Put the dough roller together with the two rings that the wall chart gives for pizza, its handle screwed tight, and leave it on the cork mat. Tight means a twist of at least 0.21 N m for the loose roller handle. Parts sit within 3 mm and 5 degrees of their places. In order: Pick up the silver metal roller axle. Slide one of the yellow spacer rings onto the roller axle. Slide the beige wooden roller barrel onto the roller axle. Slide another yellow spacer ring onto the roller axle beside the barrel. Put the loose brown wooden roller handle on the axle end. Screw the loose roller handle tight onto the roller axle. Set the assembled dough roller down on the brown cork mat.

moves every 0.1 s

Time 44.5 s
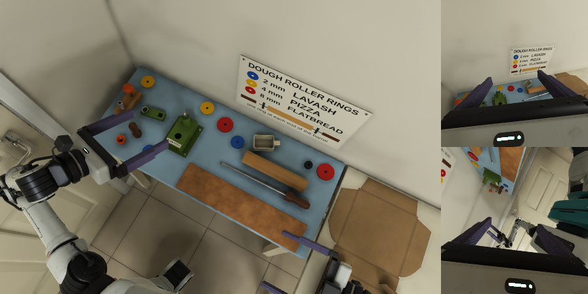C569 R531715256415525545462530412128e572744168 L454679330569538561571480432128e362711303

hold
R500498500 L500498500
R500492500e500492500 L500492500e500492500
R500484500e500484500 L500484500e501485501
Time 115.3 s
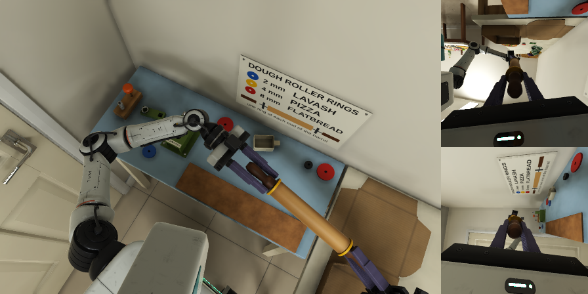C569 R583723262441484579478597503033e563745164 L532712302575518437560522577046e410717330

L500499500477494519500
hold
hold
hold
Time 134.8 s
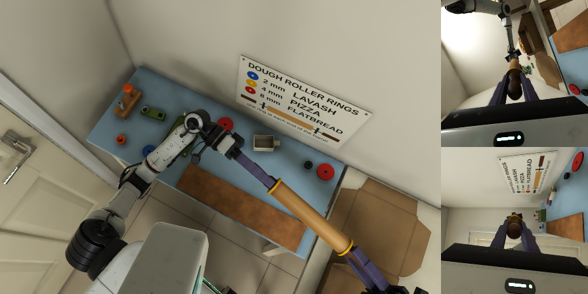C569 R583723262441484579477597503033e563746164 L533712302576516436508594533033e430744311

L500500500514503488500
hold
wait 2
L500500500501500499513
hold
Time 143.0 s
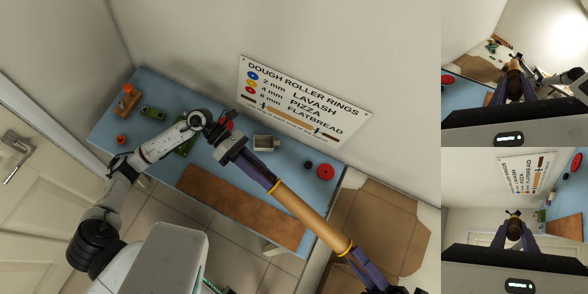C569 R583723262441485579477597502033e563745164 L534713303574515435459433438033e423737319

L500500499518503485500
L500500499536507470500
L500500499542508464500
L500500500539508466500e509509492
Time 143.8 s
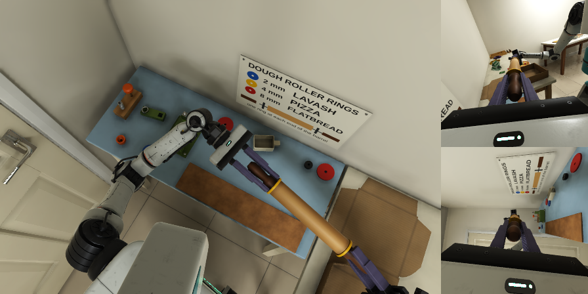C569 R583723262441485580478597502033e563745164 L533713303574516435433510426033e426740316

hold
hold
L500500500518503484500
L500500500535507469500
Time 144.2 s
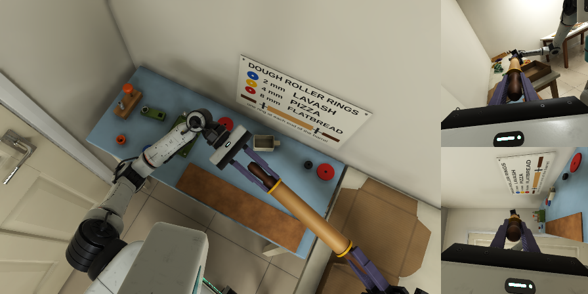C569 R583723261441485580478598502033e563745164 L533713303574515435434533432033e427741315

L500499500541508465500
R499498500 L500499501539508467500
L500499501524505479500
L500500500509501492500
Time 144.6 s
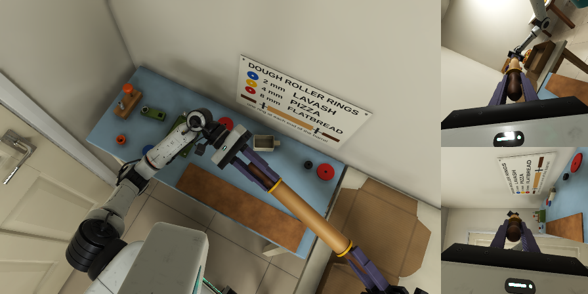C569 R583723262441484580477597502033e563746164 L533713303574515435451579463033e429742313

hold
hold
L500500500515503487500
L500500500528506477500e508504495
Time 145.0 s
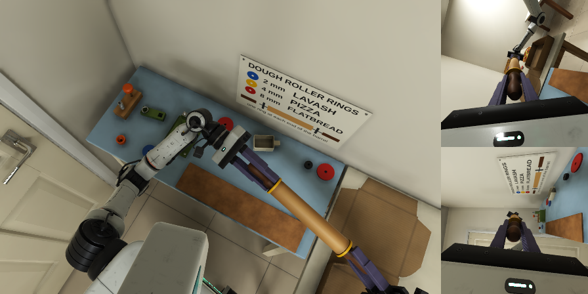C569 R583723262441484579478597503033e563746164 L533713303575516435461589477033e429743313

L500499500520504482500
L500500499508502493500
hold
hold
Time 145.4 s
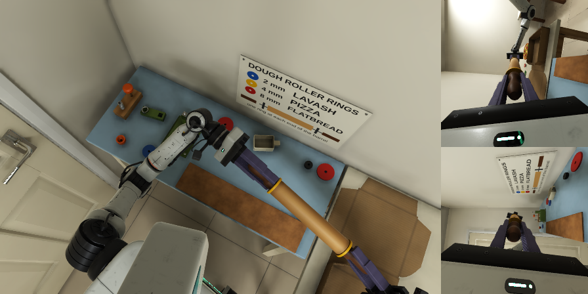C569 R583723262441484579477597502033e563746164 L533713303575515435471595489033e431744312

L500500500513503489500
L500500500527506477500
L500500500532506473500
L500500499531506474500
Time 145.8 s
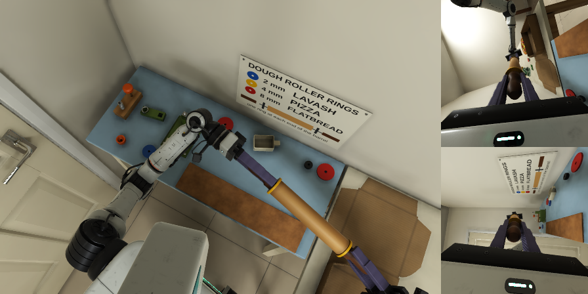C569 R583723261441484579477597502033e563746164 L534713303575515436503596526034e432745311

L500500499519504484500
L500500499507502495500
hold
hold
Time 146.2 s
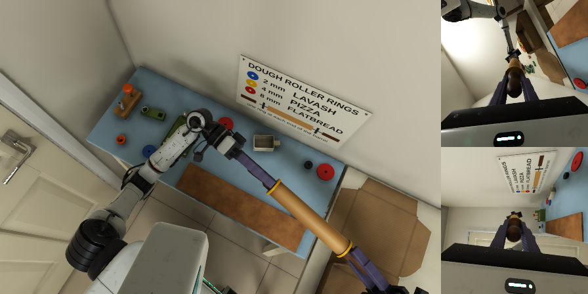C569 R583723261440484579478597502033e564745164 L534713303575515435512592536033e433745310

L500500500503501498500
L500500500504501497500
L500500499504500497500
hold
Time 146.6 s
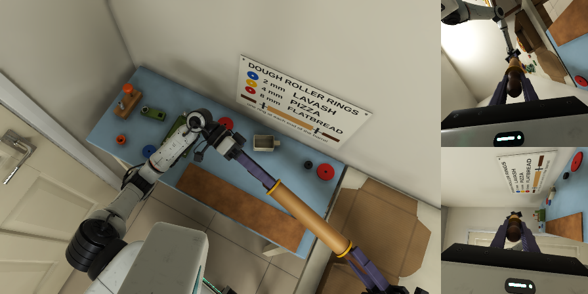C569 R583723261440485579478597502033e564745164 L533713303575515435515591539033e433745310

L500500500
hold
hold
L500500500503501498500
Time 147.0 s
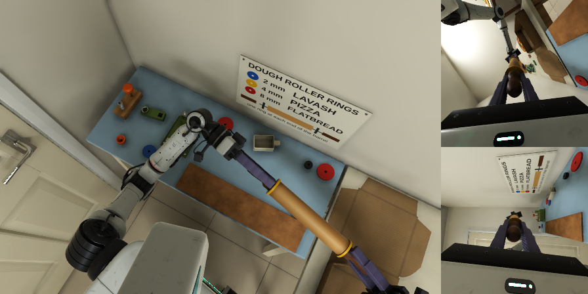C569 R583723261440485579478597502033e564745164 L534713303575515435516591539033e433745310

L500500500504501497500
L500500499504501497500
hold
hold
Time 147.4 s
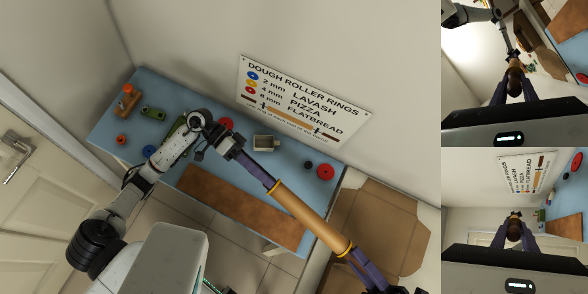C569 R583723261441485579478597502033e563745164 L534713303574515435518589542033e433745310

L500500500504500497500
L500500500506501495500
L500500500505501496500
hold
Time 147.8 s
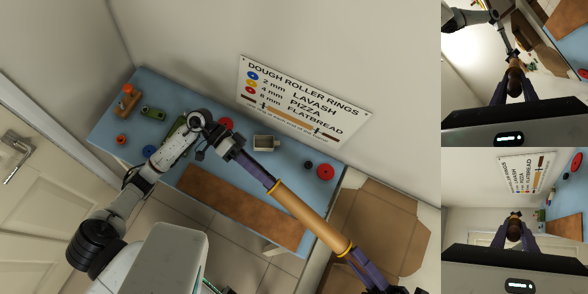C569 R583723261441485579478598502033e563745164 L534713303575515435522586546033e433745310

hold
L500500499501500499537
hold
hold
L500500500
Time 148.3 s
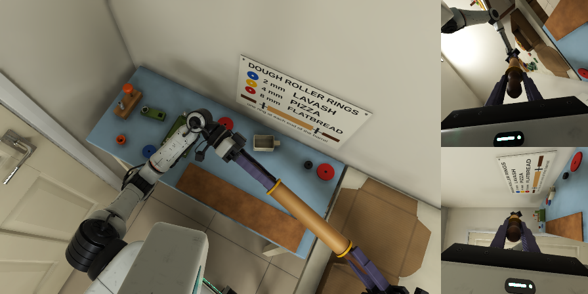C569 R583723261441485579477597502033e563745164 L534713303575515435523586546054e433745310

R500498500502500502500
hold
L499500500498500503500
L499500500484497514500
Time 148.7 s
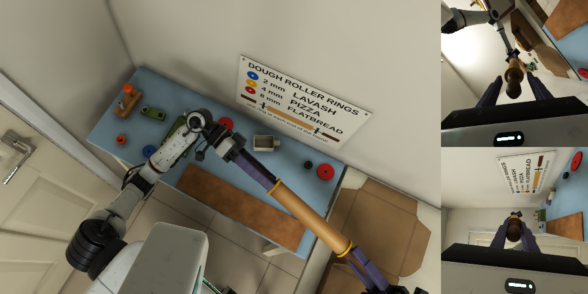C569 R583723262441484579477597502033e563745164 L534713303574516435521586546070e433745310

L500500500469493526500e497499501
L500500500463492532500
L500500499462492533500
L499500500462492533500
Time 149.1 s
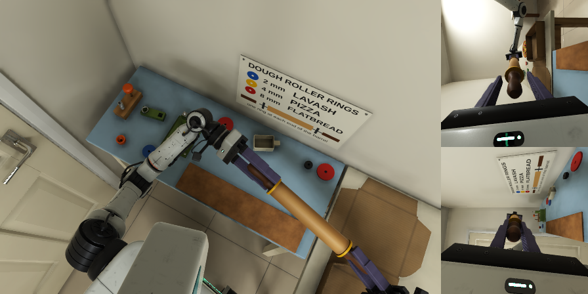C569 R583723262441484579477597502033e563745164 L534713303575516435475597496070e431744312

L499499500462492532500
R499498500503500501500 L500500500461492532500e495498503
L500498499464492530500
L497489493478495519500
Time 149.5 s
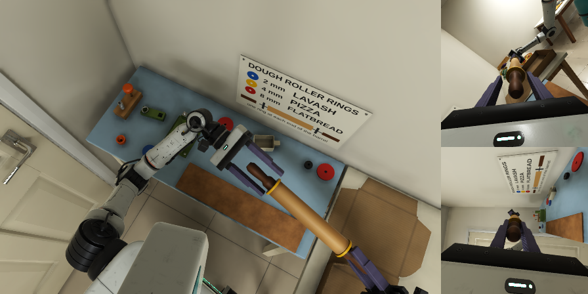C569 R583723262441484579478597503033e563746165 L534713303575516435439556444070e428742314

R499498500501501502500 L495479487493498507500
R492501502500501499500 L497483482500498506500
R485505504499501495500 L501494480501496510500
R481506506498500492500 L504506482501495513500
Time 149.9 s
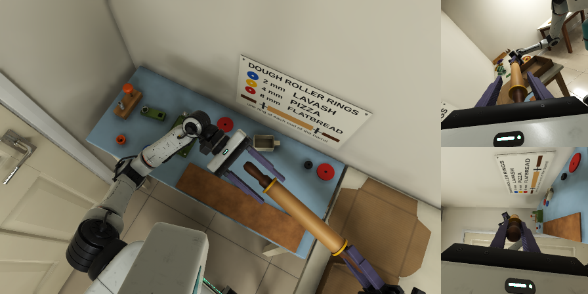C569 R580725263441489580483599501033e562746162 L533707296575523438435544438070e427739317

R479506506498500492500 L506515485501494514500
R480505506499500493500 L508523488501493515500
R482505505499501493500 L510529489500493515500e507498501
R484504504499501494500 L512535491500494514500
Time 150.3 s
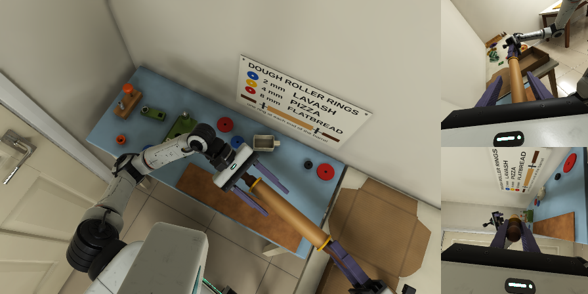C569 R571728266442503581498600495033e560745159 L536716290574541446433530431070e428736320

R486503503499500496500 L513540492500494513500
R490502503500499498500 L514539494500495509500
R495500502501500499500 L513535495500497505500
L509525497
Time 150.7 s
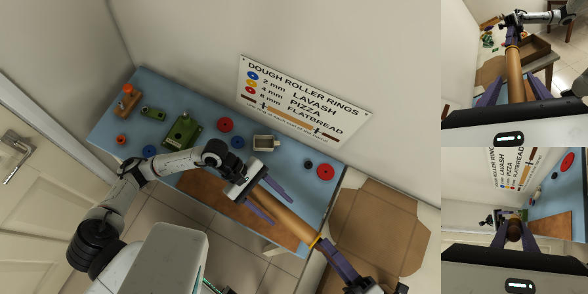C569 R567730267443510581506599492033e559745157 L542733287571551451435520427070e431739317

R499498500 L505514498
L502506499
hold
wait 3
L500500500500500500460
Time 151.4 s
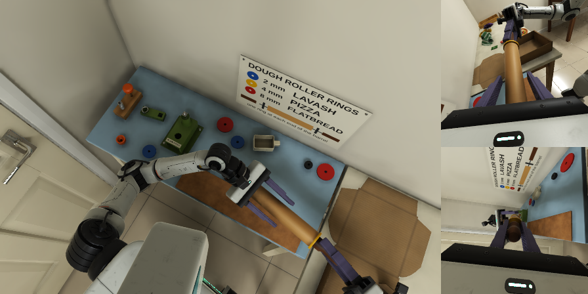C569 R567730267443510581506599492033e559745157 L544737286571551451435520427070e431740316

L500500500500500500460
L500500500500500500460
L500500499500500500460
L499500499500500500490
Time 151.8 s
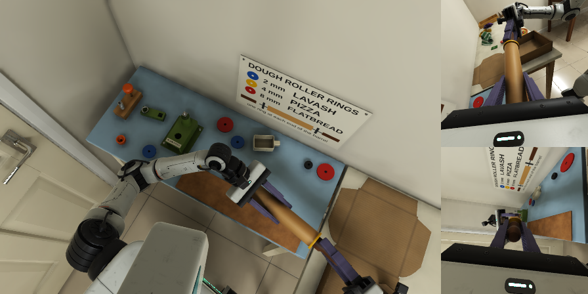C569 R567730267443510581506599492033e559745157 L544737286571551451435520427047e431740316

L499500500500500500490
L500500500500500500490
hold
hold
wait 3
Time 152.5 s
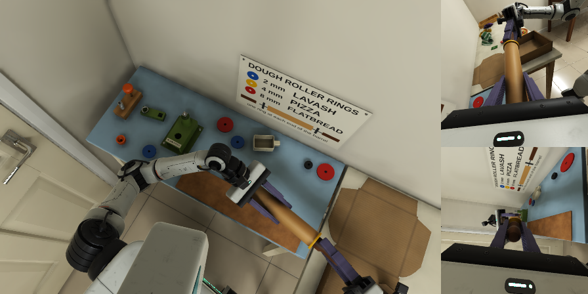C569 R567730267443510581506599492033e559745157 L544737286571551451435520427047e431740316

R500499500500500500527
hold
hold
hold
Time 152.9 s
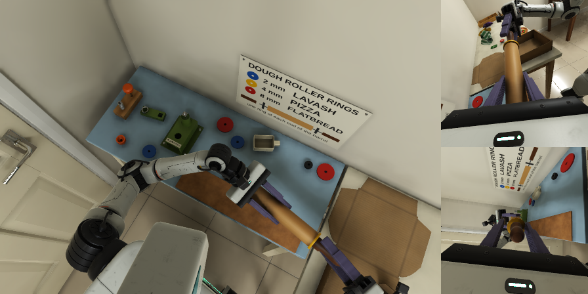C569 R567729267443511581506599491060e560745157 L544738286570552451435520427047e431740316

hold
R499501499
R501500493
R505498482
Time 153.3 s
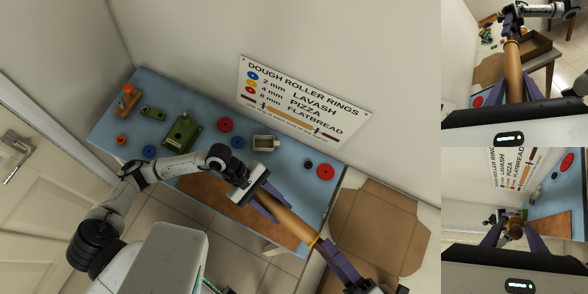C569 R567729265443510581506599492060e559745156 L544738286570552451435520427047e431740316

R509497470
R512496460 L499498500
R513495458 L492506504499498502500
R511493463 L480518510498495506500
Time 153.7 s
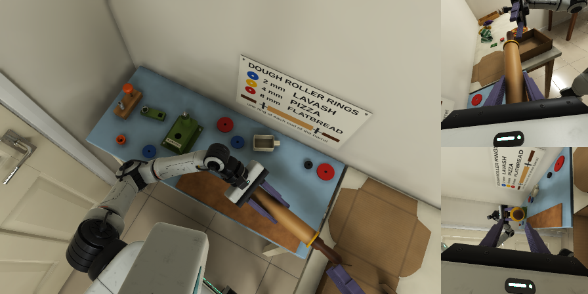C569 R573727248443510582506599492060e556742148 L541740287570553453436517425047e430740316

R508493473 L471527514498493508500
R506494482 L467531516497493508500e464504492
R504495490 L467532516497492508500
R502498495 L467532515497492508500
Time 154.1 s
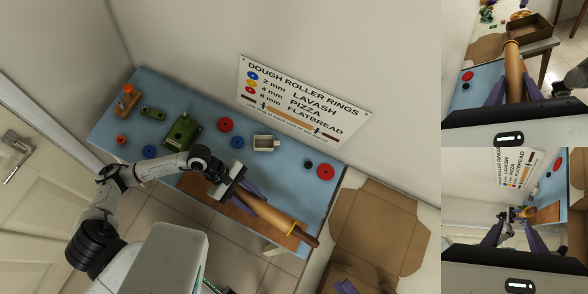C569 R575725241443510581506599492060e555740144 L527754295568561459445506417047e414741313

R500499498 L470533514497493506500
R500499499 L476536511498495504500
L484534507499496503500
L491529504499498502500
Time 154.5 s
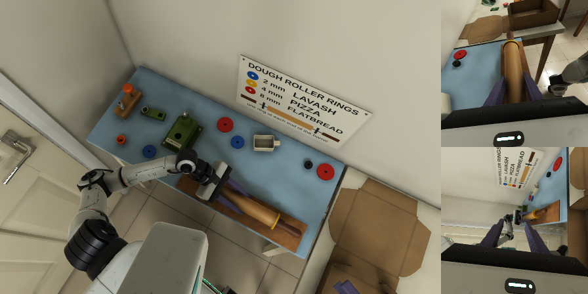C569 R575725240443510581506599492060e555739144 L518768299567564462451501413047e401741308

L495522502
L498515500
L500507500
hold
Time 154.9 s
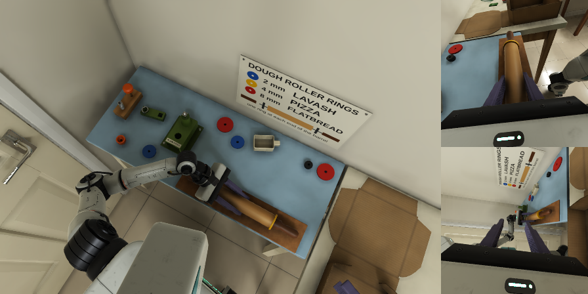C569 R575725240443510581506599492060e555739144 L517775299567563462451500413047e400742306

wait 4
R500501500
hold
hold
hold
L499502500500499501528
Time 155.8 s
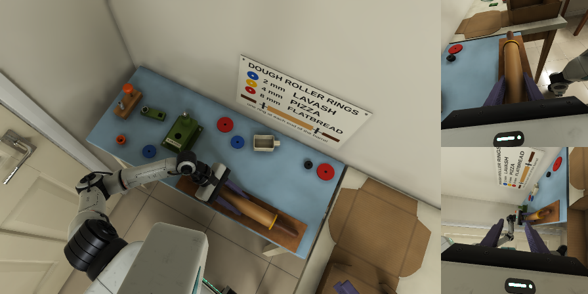C569 R575725240443510581506599492060e555740144 L517775299567563462451500413047e400742306

hold
hold
hold
hold
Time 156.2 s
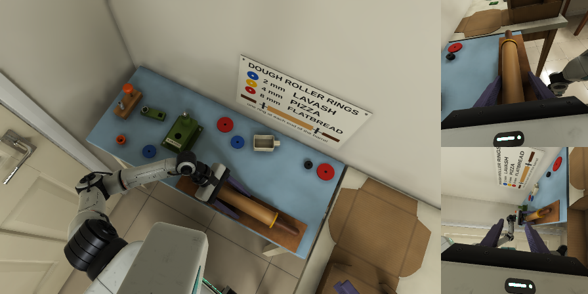C569 R575725240443510581506599492060e555740144 L517776299567564462451500413075e399742306

hold
L499493501
L497481502
L494468504
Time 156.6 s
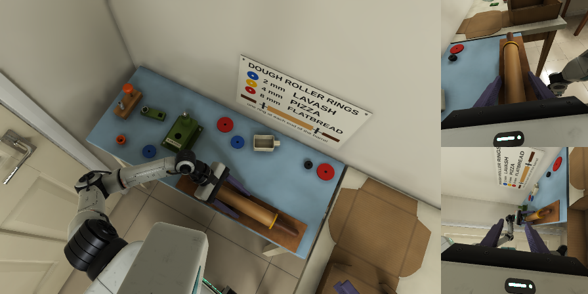C569 R575725240443510581506599492060e555740144 L516772300567564463452500413075e399741307

L492458504e497489512
L491454505e498488513
L492456505
L494465504
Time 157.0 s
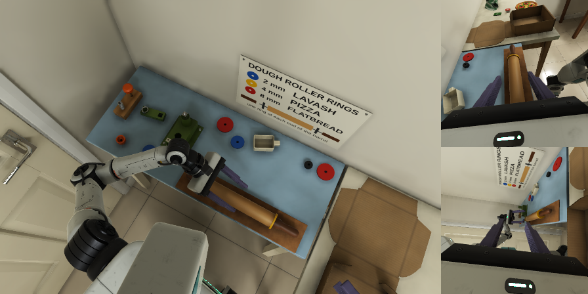C569 R575725240443510581506599492060e555740144 L513753302567564463452500412075e398735313

L496478502
L498489500
L499495500
L500499500
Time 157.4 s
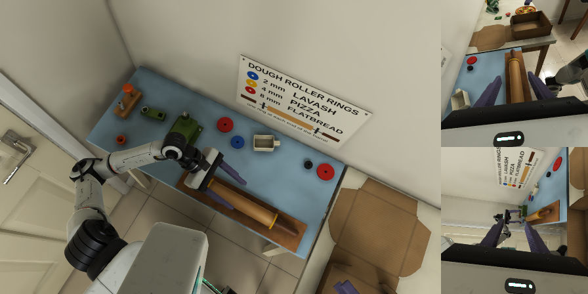C569 R575725240443510581506599492060e555740144 L511746302567564463451500413075e398733315

hold
hold
hold
hold
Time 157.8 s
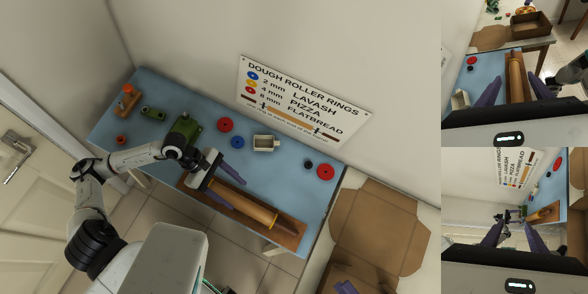C569 R575725240443510581506599492060e555740144 L511746302567564463451500413075e398733315

hold
hold
hold
hold
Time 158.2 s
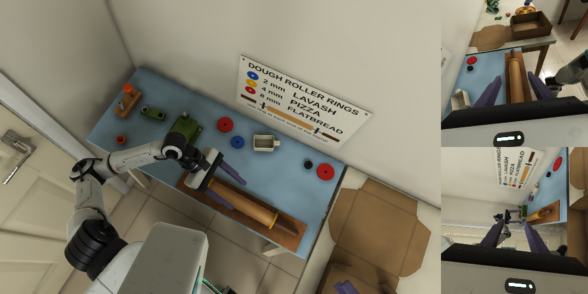C569 R575725240443510581506599492060e555740144 L511746302567564463451500413075e398733315

done
